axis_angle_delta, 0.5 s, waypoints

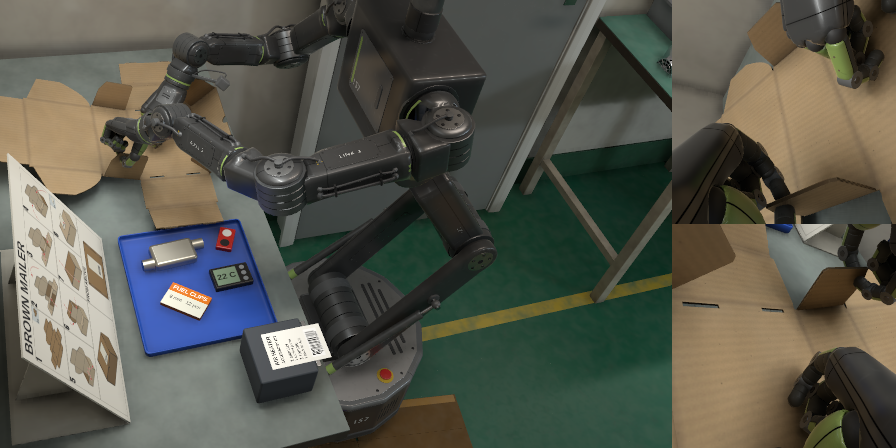R 448 -267 797, 1 -1 -100, 75 66 0, 22, tips 16 21 105, 17 72 106, 6 44 73, -10 41 64, -21 39 58. L 575 -151 866, 42 8 -91, -20 98 -1, 0, tips 17 -37 106, 19 -52 108, 7 -43 69, -10 -41 61, -21 -40 55. Base. Camera 776 1087 2112, -36 -58 -73, -92 34 19

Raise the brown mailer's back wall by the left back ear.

right position: -0.1 0.1 -1.5; rotation: 0.77 0.49 0.41 0.8; gripper: 2.5; thumb: 0.0 -0.2 0.1; index: -0.1 0.3 0.2; middle: 0.0 0.0 -0.1; ring: 0.0 0.0 0.0; little: 0.0 0.0 0.0
left position: -6.5 0.3 0.4; rotation: 0.46 0.78 0.42 0.4; thumb: 0.2 -1.2 -0.7; index: 0.2 1.1 -0.8; middle: 0.0 0.0 -0.3; ring: 0.0 -0.1 -0.4; little: 0.0 -0.1 -0.3
base: 0.0 0.0 0.0
